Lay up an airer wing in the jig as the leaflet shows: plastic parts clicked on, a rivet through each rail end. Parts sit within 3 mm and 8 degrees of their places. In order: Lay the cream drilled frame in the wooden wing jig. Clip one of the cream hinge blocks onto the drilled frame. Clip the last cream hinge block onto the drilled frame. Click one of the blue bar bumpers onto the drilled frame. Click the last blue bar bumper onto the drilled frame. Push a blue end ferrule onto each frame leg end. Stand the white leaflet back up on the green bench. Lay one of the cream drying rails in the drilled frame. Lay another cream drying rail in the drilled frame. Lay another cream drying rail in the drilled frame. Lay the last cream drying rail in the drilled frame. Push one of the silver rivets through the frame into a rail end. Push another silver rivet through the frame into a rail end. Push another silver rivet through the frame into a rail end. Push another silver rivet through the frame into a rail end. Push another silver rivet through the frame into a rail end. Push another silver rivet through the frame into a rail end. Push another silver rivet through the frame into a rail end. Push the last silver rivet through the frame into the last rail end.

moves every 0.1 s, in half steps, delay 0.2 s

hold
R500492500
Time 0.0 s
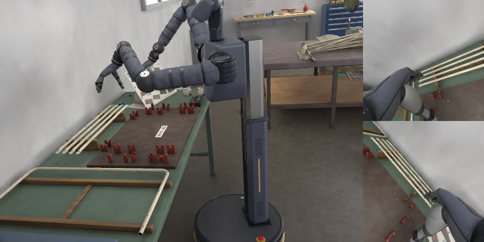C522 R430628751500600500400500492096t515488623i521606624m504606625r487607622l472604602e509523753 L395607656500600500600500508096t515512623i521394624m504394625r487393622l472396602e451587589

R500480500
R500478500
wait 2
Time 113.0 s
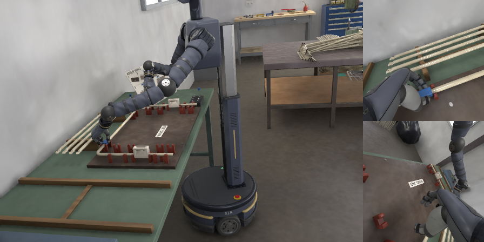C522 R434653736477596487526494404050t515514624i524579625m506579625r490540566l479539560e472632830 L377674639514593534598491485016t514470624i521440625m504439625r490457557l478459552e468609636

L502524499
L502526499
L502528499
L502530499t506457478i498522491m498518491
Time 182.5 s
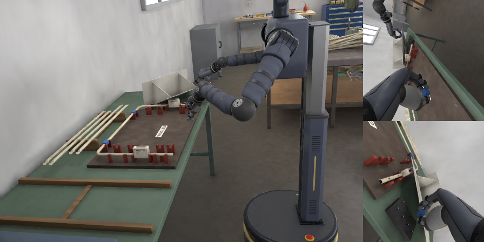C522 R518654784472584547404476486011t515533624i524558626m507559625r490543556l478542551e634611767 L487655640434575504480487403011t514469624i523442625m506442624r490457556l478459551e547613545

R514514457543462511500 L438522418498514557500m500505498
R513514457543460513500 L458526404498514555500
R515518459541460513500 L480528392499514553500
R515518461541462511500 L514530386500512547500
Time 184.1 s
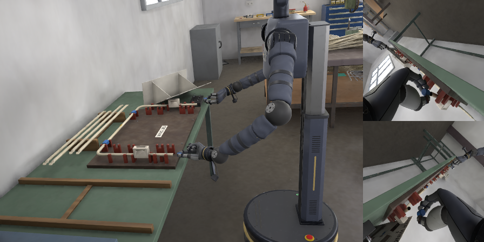C522 R521671753403501524477532408011t515533624i524558626m507559625r490543556l478542551e645624752 L478677585402500522480466408012t515469625i523442625m507442625r490457556l478459551e574614528

R478520504
hold
R498502500
hold
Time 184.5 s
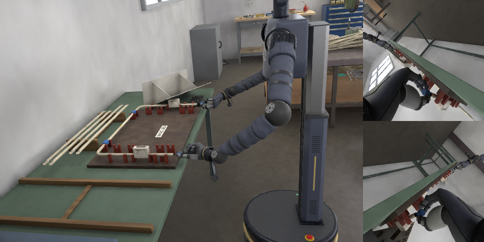C522 R515677753402500521480534408011t516532625i525558626m507559625r490543556l478542551e635628751 L477677585402500522480466408012t515469625i523442625m507442625r490457556l478459551e574614528

Rt501512496
L498500500
R498500500 L496500501
R494500501 L492500503
R486500503 L487500504
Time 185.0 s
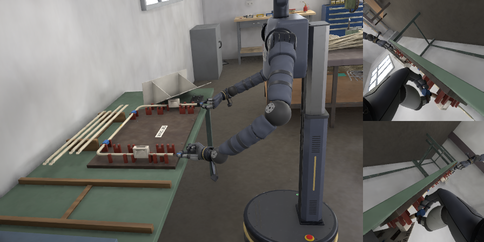C522 R515677753402500522480534408011t516533624i525558626m507559625r490543556l478542551e635629751 L477677585402500522480466408012t515469625i523442625m507442625r490457556l478459551e574614528

R480500504 L481500506
R479500506 L481500506
R483500505 L483498505
R486500503 L486500503
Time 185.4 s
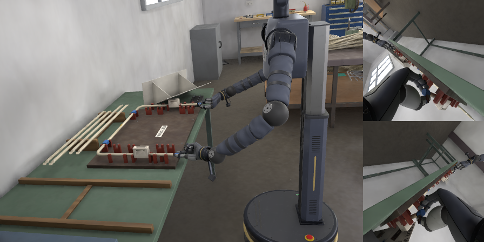C522 R512677754402500522480534408011t516533624i525558626m507559625r490543556l478542551e632629751 L474677586402500522480466408012t515469625i523442625m507442625r490457556l478459551e572615529

R488500502 L486498503
R490498502 L490500502
R492498501 L494500501
Rt500511496
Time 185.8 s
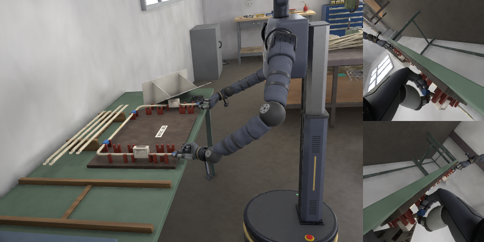C522 R509677755402500522480534408011t516533624i525558626m507559625r490543556l478542551e629629751 L471677587402500522480466408012t515469625i523442625m507442625r490457556l478459551e570615531

R500500500
hold
Lt499492498
Rt500509498i498495498m500497499 Lt500494498i499503499m500502499
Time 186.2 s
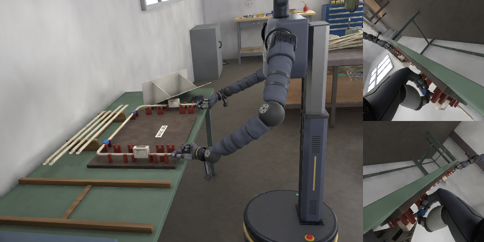C522 R508677755402501522480534408011t515533624i525558625m507559625r490543556l478542551e628630751 L471677587402500522480466408012t515469625i523442625m507442625r490457556l478459551e569616531

Rt500503500i499498500m500499500 Lt500498500i500501500m500501500
Rt500499500i500501500m500501500 Lt501501500i500499500m500499500
Rt500498500i501502500m500502500 L500500500t501502500i500498500m500498500
Rt500497499i500503499m500503499 Lt500503500i500497500m500496500
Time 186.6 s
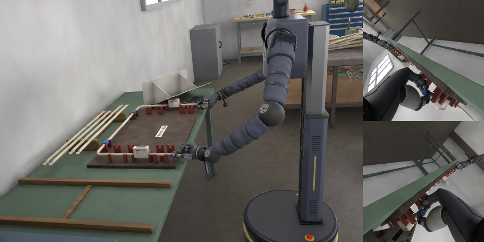C522 R508677755402501522480534408012t515532624i524559626m507559626r490543556l478542551e628630751 L470677587402500522480466408013t515469625i523441626m507441625r490457556l478459551e569616531

Rt500496500i500504500m500504500 Lt500504500i500496500m500496500
Rt500496500i500507500m500506500r500498504l501498502 Li500494500m500494500r500502503l500500503
Rt500498500i500505500l500499503 Lr500501503l500501503
Rr500498507l500498506 Lr500502506l501502506
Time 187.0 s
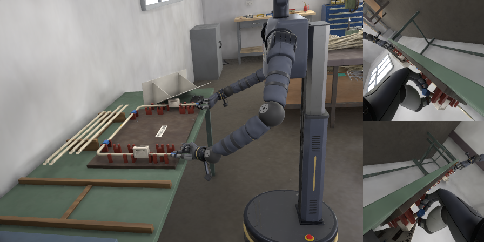C522 R508677755402500522480534408020t515528624i524562625m507563625r490543556l478542551e628630751 L470677587402500522480466408021t515473625i523437626m507437625r490457556l478459551e569616531

Ri499501500r500500504 Lt500500499r500501504
Rr500500502l500500503 Ll500500503
Rr500500502l501500502 Lt500499500r500500502l500500502
Lr500500502l500500502
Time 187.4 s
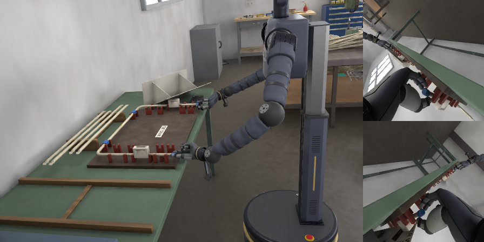C522 R508677755402500522480534408025t515527624i524567625m507567625r490541563l478539557e628630751 L470677587402500522480466408025t515474624i523433626m507434625r490459562l479461557e569616531

Rr500500502 L506500499r500500502
Rr500500502l500500501 L511498496r500500502
L521498494
L527500493
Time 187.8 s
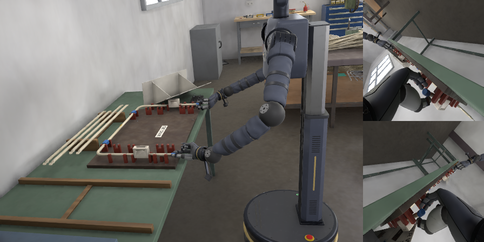C522 R508677755402501522480534408025t515527624i524567625m507567625r490541565l479539559e628630751 L472677587402500522480466408025t515473625i523433626m507434625r490459565l479461559e570615530

R506500499 L527504505r500501501
R512500498 L519506517
R522500496 L506508523
R527500493 L493506519
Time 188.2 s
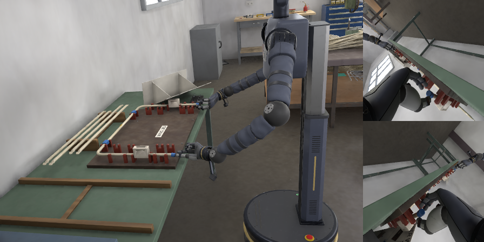C522 R509677755402501522480534408025t515527624i524567625m507567625r490541566l479539559e629629751 L476677587402500522480466408025t515473625i523433626m507434625r490460566l479461559e573615529

R521506484 L484502513
R508508476 L481502508
R494508479 L480502504
R485506484 L480498504
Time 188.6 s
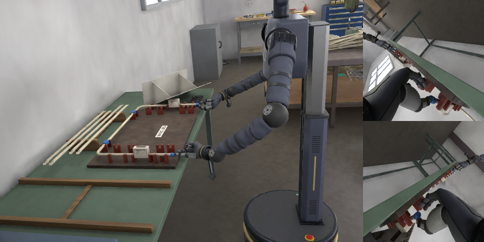C522 R513678751402501522480534408025t515527624i524567625m507567625r490541566l479539559e633630750 L474678590402500522480466408025t515473625i523433626m507434625r490460566l479461559e572617531

R479506494 L474498505
R476506502 L470498505t501501500
R477504508 L469496508
R479502506500500500500t500500501 L469496510
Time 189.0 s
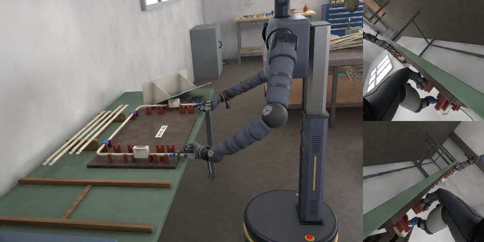C522 R510678749402500521480534408025t515527624i524567625m507567625r490541566l479539559e630631749 L474679590402500521481466408024t513472624i523433626m507434625r490460566l479461559e571618532

R477502506 Lt503501501
R473502507 L469496508t503501501
R469502506 L469496506t503501501
R467502506
